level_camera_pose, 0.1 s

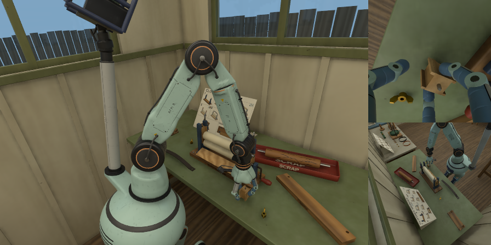R 199 683 658, 8 99 7, 74 -10 67, 44, tips 0 -41 147, 22 11 150, -22 11 150. Base. Camera 740, -4 45 89, 100 8 0
R550671415508599507574490567044t500500500i500500500m500500500 B500500500

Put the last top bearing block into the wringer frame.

R550662414508600507574490567029i495499499m505499499
